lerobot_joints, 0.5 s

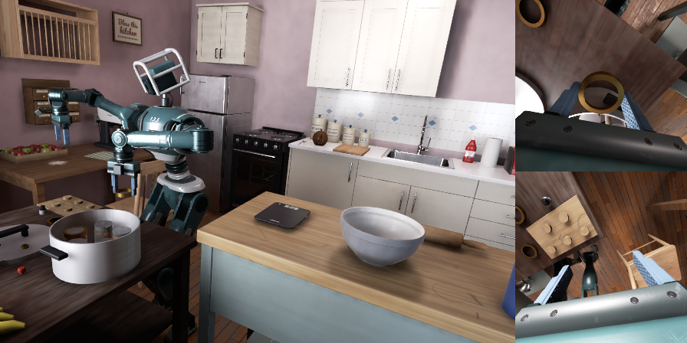R joints 129 63 -115 112 110 -94 45, 398 -299 286, -1 0 -100, 0 -100 0, 100. L joints 106 65 -106 125 -85 85 91, 364 256 182, 0 0 -100, -53 85 0, 67. Torso joints 402. Base. Camera 923 1426 633, -72 -64 -27, -68 73 8
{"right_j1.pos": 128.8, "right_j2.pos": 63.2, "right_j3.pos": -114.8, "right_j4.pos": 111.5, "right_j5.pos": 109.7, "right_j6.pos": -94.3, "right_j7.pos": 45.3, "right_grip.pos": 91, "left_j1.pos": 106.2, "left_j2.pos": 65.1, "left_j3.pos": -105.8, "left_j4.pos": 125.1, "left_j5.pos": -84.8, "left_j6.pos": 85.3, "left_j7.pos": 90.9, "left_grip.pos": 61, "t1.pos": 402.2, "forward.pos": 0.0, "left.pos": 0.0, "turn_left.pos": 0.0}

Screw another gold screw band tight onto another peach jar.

{"right_j1.pos": 128.9, "right_j2.pos": 63.2, "right_j3.pos": -114.7, "right_j4.pos": 111.5, "right_j5.pos": 109.8, "right_j6.pos": -94.4, "right_j7.pos": 45.3, "right_grip.pos": 91, "left_j1.pos": 113.6, "left_j2.pos": 65.7, "left_j3.pos": -105.2, "left_j4.pos": 109.3, "left_j5.pos": -78.6, "left_j6.pos": 93.2, "left_j7.pos": 129.6, "left_grip.pos": 52, "t1.pos": 401.2, "forward.pos": 0.1, "left.pos": -0.1, "turn_left.pos": 0.0}
